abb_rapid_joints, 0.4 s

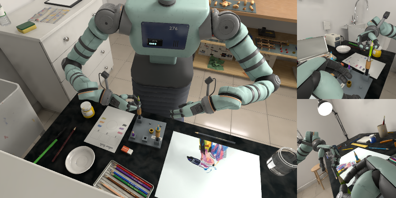R joints 18 46 -18 125 118 -64 44, 348 -75 898, -54 76 -36, 82 57 -3, 0, tips 15 30 90, 15 47 92, 5 37 57. L joints 31 50 -25 126 108 -72 44, 361 75 884, -49 -51 -71, -72 69 0, 34, tips 13 -16 104, 20 -62 106, 6 -63 105. Torso joints 190. Base. Camera 815 15 1457, -65 -8 -75, -12 99 0
T_ROB_R: MoveAbsJ [18.4,46.0,-18.2,124.6,117.8,-64.2,43.6], vmax, fine, tool0;
T_ROB_R: g_MoveTo 0.0;
T_ROB_R: Set_thumb [14.7,29.9,90.3];
T_ROB_R: Set_index [15.5,46.8,91.6];
T_ROB_R: Set_middle [5.4,36.6,57.0];
T_ROB_L: MoveAbsJ [31.2,50.5,-25.3,125.9,108.4,-72.4,44.2], vmax, fine, tool0;
T_ROB_L: g_MoveTo 33.7;
T_ROB_L: Set_thumb [12.8,-16.3,104.4];
T_ROB_L: Set_index [19.9,-62.4,105.6];
T_ROB_L: Set_middle [5.7,-62.9,105.0];
Set_torso [190.2];
Set_base [0.0,0.0,0.0];

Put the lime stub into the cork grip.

T_ROB_R: MoveAbsJ [17.8,45.3,-18.7,123.5,117.7,-64.4,41.9], vmax, fine, tool0;
T_ROB_R: Set_thumb [14.8,32.0,89.3];
T_ROB_R: Set_index [15.5,44.9,90.6];
T_ROB_R: Set_middle [5.3,36.6,57.5];
T_ROB_L: g_MoveTo 34.0;
T_ROB_L: Set_thumb [13.1,-16.3,104.1];
T_ROB_L: Set_index [19.8,-62.5,105.6];
Set_base [-0.1,0.0,0.0];
